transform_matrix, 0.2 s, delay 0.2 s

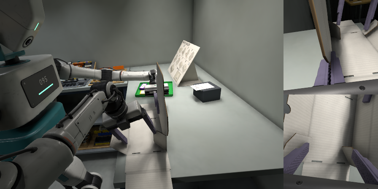R 470 -52 60, 30 34 -89, 95 -1 31, 110. L 572 121 59, -1 -93 -37, -100 0 1, 3. Base. Camera 509 -562 467, -2 91 -42, 100 -2 -10
right matrix: -0.100 0.949 0.298 0.470 0.939 -0.009 0.343 -0.052 0.328 0.314 -0.891 0.060; gripper: 0.110
left matrix: 0.009 -1.000 -0.006 0.572 -0.372 0.002 -0.928 0.121 0.928 0.011 -0.372 0.059; gripper: 0.003
base: 0.000 0.000 0.000

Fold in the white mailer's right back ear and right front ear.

right matrix: 0.195 0.882 0.428 0.464 0.873 -0.355 0.334 -0.062 0.447 0.308 -0.840 0.118; gripper: 0.062
left matrix: 0.003 -1.000 0.002 0.572 -0.372 -0.003 -0.928 0.121 0.928 0.002 -0.372 0.059; gripper: 0.000
